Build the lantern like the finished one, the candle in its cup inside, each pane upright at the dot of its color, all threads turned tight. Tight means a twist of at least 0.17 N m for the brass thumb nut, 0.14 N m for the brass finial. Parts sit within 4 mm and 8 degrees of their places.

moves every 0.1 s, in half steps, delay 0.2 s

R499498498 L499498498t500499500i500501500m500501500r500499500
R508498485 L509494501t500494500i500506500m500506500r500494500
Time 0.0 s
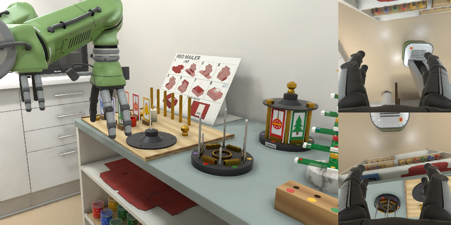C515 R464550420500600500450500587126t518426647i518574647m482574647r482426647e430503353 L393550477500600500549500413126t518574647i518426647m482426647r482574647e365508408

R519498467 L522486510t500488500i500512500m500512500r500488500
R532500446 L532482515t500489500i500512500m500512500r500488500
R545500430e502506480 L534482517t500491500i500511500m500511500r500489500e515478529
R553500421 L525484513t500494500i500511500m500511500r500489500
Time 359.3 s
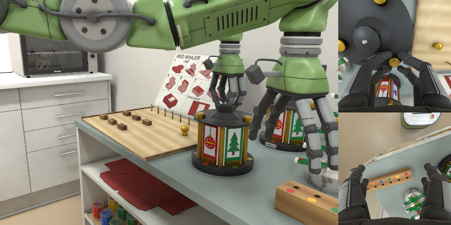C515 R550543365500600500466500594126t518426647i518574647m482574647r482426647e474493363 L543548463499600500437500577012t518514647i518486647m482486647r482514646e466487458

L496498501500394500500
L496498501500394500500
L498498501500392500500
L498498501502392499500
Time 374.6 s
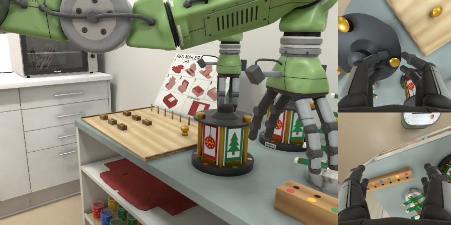C515 R550543365500600500466500594126t518426647i518574647m482574647r482426647e474493363 L543548462500600500511500599028t518522647i518478647m482479646r482521647e466489458

L500498506500390500500
L499496509500392500500
L499496511500418500500
L500496515500460500500
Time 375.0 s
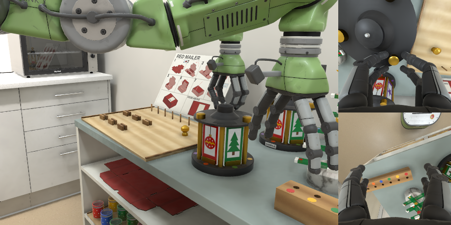C515 R550543365500600500466500594126t518426647i518574647m482574647r482426647e474493363 L544548463500600500427500568027t518522647i518479646m482479646r482521647e466486459

L502496514
L502498512
hold
L497498503
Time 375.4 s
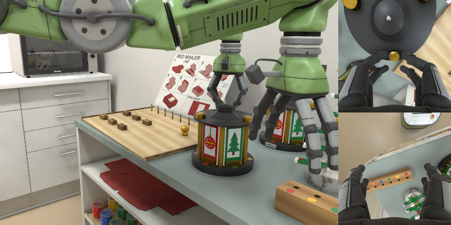C515 R550543365500600500466500594126t518426647i518574647m482574647r482426647e474493363 L544547466500600500407500536028t518522647i518478646m482479646r482521647e467483460

hold
hold
hold
Lt500494500i500505500m500504500r500495500
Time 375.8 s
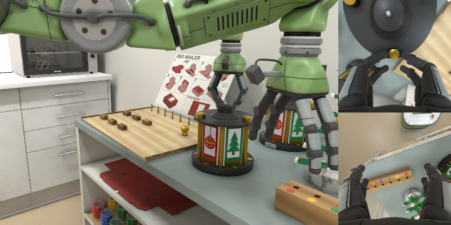C515 R550543365500600500466500594126t518426647i518574647m482574647r482426647e474493363 L545547467500600500407500537028t518522647i518478646m482479646r482521647e468483460

hold
Lt500494500i500501500m500505500r500495500
Lt500499500i500499500m500505500r500495500
Lm500505500r500495500
Lm500505500r500495500
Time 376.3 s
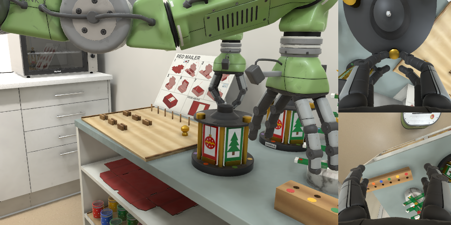C515 R550543365500600500466500594126t518426647i518574647m482574647r482426647e474493363 L545547467500600500407500537022t518517647i518480647m482482646r482517647e468483460

Lm500505500r500495500
Lm500505500r500495500
Lm500505500r500495500
Lm500505500r500494500
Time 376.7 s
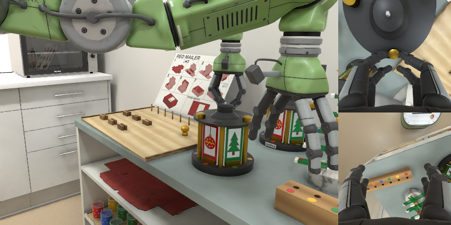C515 R550543365500600500466500594126t518426647i518574647m482574647r482426647e474493363 L545547467500600500407500537023t518517647i518478647m482488647r482512647e468483460

Lm500505500
Lt500493497i500509497m500507497r500493496
Lt500483492i500524490m500521488r500479487
Lt500474486i500536481m500532477r500467476
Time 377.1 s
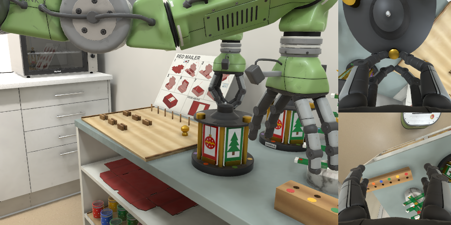C515 R550543365500600500466500594126t518426647i518574647m482574647r482426647e474493363 L545547467500600500407500537023t518517647i518478647m482492647r482507647e468483460

Lt500473486i500538479m500534475r500465475
Lt500480490i500529485m500529480r500470480
Lt500481490i500530484m500530480r500469479
Li500531483m500531479
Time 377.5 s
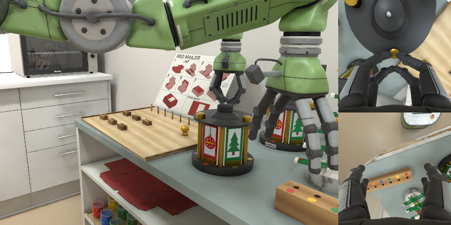C515 R550543365500600500466500594126t518426647i518574647m482574647r482426647e474493363 L545547467500600500407500537010t518510644i518485645m482495645r482505645e468483460

Lt500480489i500532482m500532478r500467477
L496508501t500479488i500533481m500533477r500466476
L496512501
L498514501500508500500
L499514498500522500500
L501514497502534499500
L501514497503538501500
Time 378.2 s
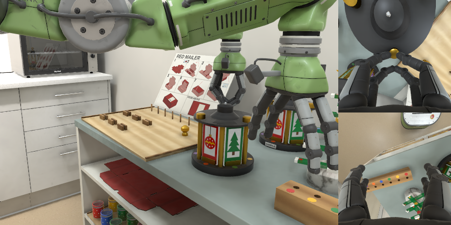C515 R550543365500600500466500594126t518426647i518574647m482574647r482426647e474493363 L545547467500600499407500537010t518510644i518485645m482495645r482505645e468483460

L501514496501538502500
L501514496500538500500
L501514496502538499500
L501514496502538499500
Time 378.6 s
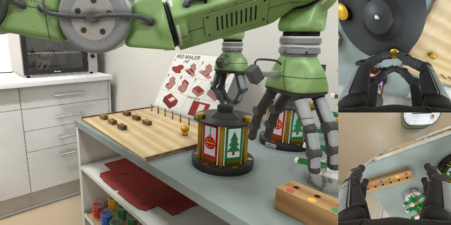C515 R550543365500600500466500594126t518426647i518574647m482574647r482426647e474493363 L546547466500600499421500561010t519510644i518485645m482495645r482505645e469483460

L498514494500538500500
L498514494500538500500
L498514494500538500500
L498514492500540500500
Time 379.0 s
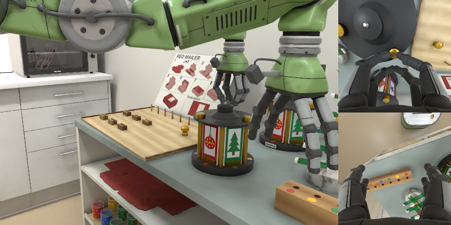C515 R550543365500600500466500594126t518426647i518574647m482574647r482426647e474493363 L547547465500600499441501581010t519510644i518485645m482495645r482505645e470484460

L498514492502540499500
L496514493502538499500
L496514493500538500500
L496514493500540500500
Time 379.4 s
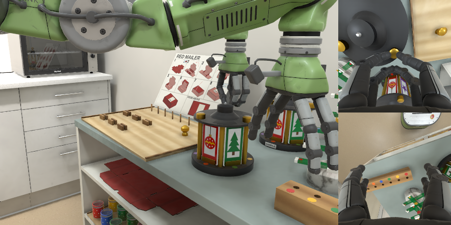C515 R550543365500600500466500594126t518426647i518574647m482574647r482426647e474493363 L548547464500600500466500594010t519510644i518485645m482495645r482505645e471485459

L495514491500540500500
L493514492500540500500
L494514494500532500500
hold
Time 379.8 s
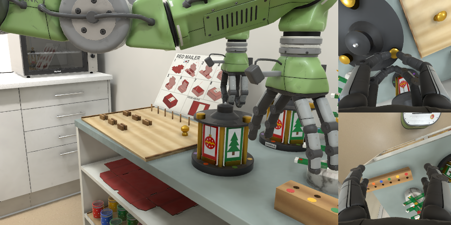C515 R550543365500600500466500594126t518426647i518574647m482574647r482426647e474493363 L548547463500600500493500600010t520510644i518485645m482495645r482505645e471486459

hold
hold
L494492500t499482490i500530484m500529480r500470479
L494468500t499495497i500515493m500510492r500489492
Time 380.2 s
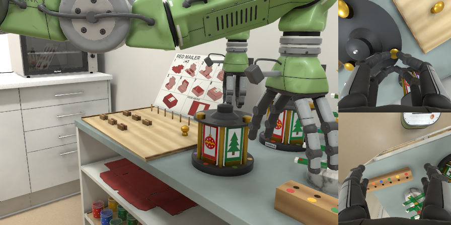C515 R550543365500600500466500594126t518426647i518574647m482574647r482426647e474493363 L548547462500600500506500600010t520510644i518485645m482495645r482505645e471486458

L492442507t499511501i500495500m500486500r500514500e497484503
L484432515t499522505i500480505m500478502r500523502
L465472536500496500500
L456510555498492501500i500487503
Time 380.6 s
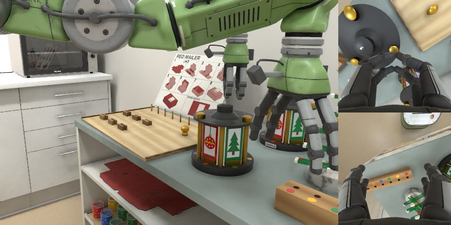C515 R551543365500600500466500594126t518426647i518574647m482574647r482426647e474493363 L547539463500600500507500600007t519513643i518490642m482491644r482508644e470484458

L448536570498486501500
L446544577500482500500
L443548578501482502500
L442546577501482502500
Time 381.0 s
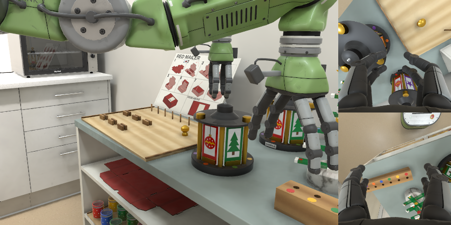C515 R550543365500600500466500594126t518426647i518574647m482574647r482426647e474493363 L539540473500600499501501600038t519527647i518473647m482474647r482527647e463487463

L441544575500482500500
L443544572502484499500
L454554560502488499500
L465562544
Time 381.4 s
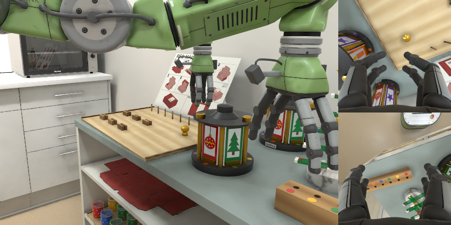C515 R550543365500600500466500594126t518426647i518574647m482574647r482426647e474493363 L527551490500600499487501599039t519528647i518472647m482473647r482527647e453495468

L480558523
L494546506
L500524500
L497506499
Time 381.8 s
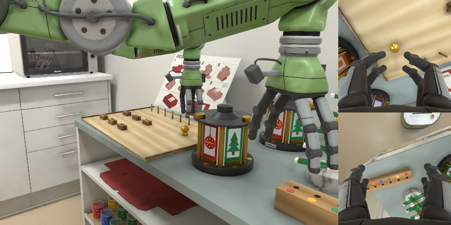C515 R550543365500600500466500594126t518426647i518574647m482574647r482426647e474493363 L520564501500600499481501598039t519528647i518472647m482473647r482527647e448501471

hold
hold
L497510499
L497522499
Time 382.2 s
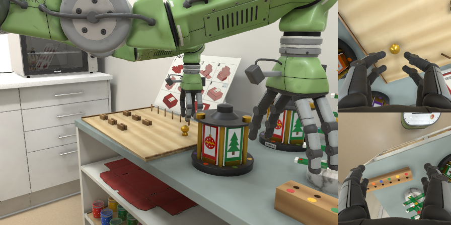C515 R550543365500600500466500594126t518426647i518574647m482574647r482426647e474493363 L520566501500600500481500598039t519528647i518472647m482473647r482527647e448502471

L499532498
L500536500
L498534501
L496530499
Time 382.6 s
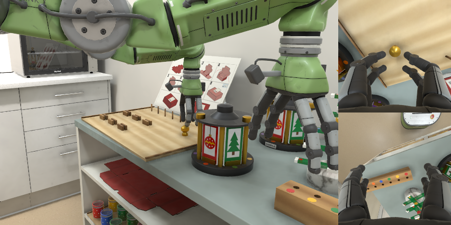C515 R550543365500600500466500594126t518426647i518574647m482574647r482426647e474493363 L520572500500600500481500598039t519528647i518472647m482473647r482527647e448503471

L497516499
hold
hold
hold
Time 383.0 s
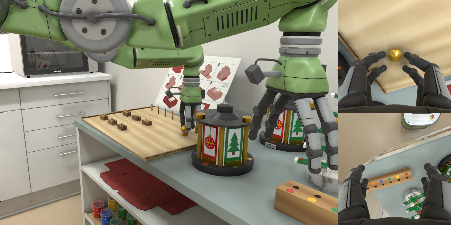C515 R550543365500600500466500594126t518426647i518574647m482574647r482426647e474493363 L520577500500600500481500598039t519528647i518472647m482473647r482527647e449505471

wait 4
Lt500495500i500506500m500505500r500495500
hold
Lt500495500m500505500r500495500
L500500500t500495500i500506500m500505500r500494500
Lt500495500i500506500m500505500r500495500
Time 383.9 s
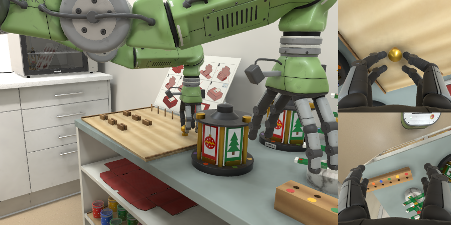C515 R550543365500600500466500594126t518426647i518574647m482574647r482426647e474493363 L520577500500600500481500598032t519524647i518476647m482476647r482524647e449505471

Lt500500499i500501500m500505500r500495500
Lt500501499m500506500r500494500
Lm500505500r500495500
Lm500506500r500494500
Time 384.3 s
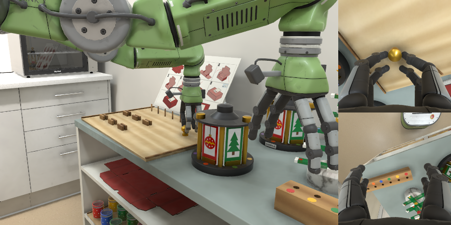C515 R550543365500600500466500594126t518426647i518574647m482574647r482426647e474493363 L520577500500600500481500598027t519522647i518479648m482481647r482519647e449505471

Lt500500501m500506500r500494500
Lm500506500r500494500
Lm500506500r500494500
Lm500506500r500494500
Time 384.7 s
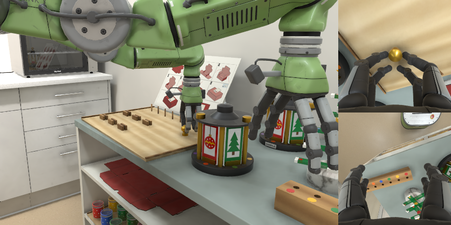C515 R550543365500600500466500594126t518426647i518574647m482574647r482426647e474493363 L520577500500600500481500598029t519523647i518479647m482488647r482512647e449505471

Lt500495498i500506498m500505498r500495498
Lt500488496i500516494m500512493r500488493
Lt500482493i500524490m500520488r500480488
L497484499t500481493i500526489m500522487r500478487
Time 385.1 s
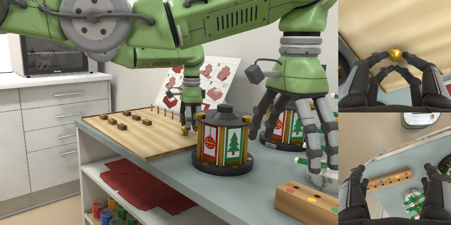C515 R550543365500600500466500594126t518426647i518574647m482574647r482426647e474493363 L520577500500600500481500598029t519524647i518479647m482493647r482507647e449505471

L497462499
L500436492500496500500
L502416479500492500500
L507410462500476500500e507472489
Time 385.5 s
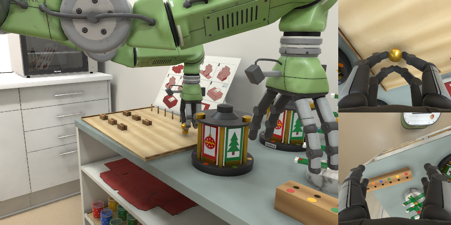C515 R550543365500600500466500594126t518426647i518574647m482574647r482426647e474493363 L520575500500600500481500598024t519521646i518481646m482495645r482505645e448504471

L511420448499450503500
L513438446499426503500
L511454448498412501500
L511462453498406501500
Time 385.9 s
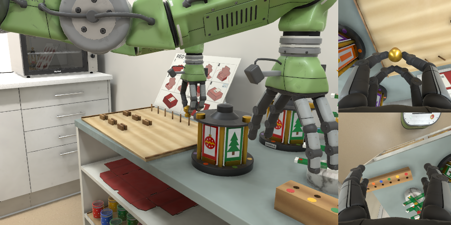C515 R550543365500600500466500594126t518426647i518574647m482574647r482426647e474492363 L522556493501600500462500593024t519521646i518481646m482495645r482505645e448498468

L509466453498404501500
L509466453500404500500
L509464453500404500500
L511464455498402501500
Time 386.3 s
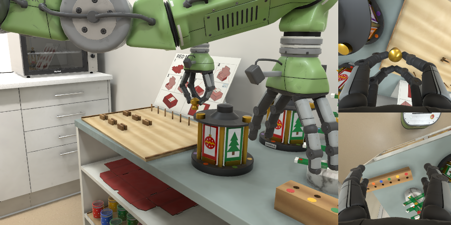C515 R550543365500600500466500594126t518426647i518574647m482574647r482426647e474492363 L525547482500600500412500547024t519521646i518481646m482495645r482505645e449491464

L511466455498402501500
L509466455500404500500
L509466455500404500500
L509464453500404500500
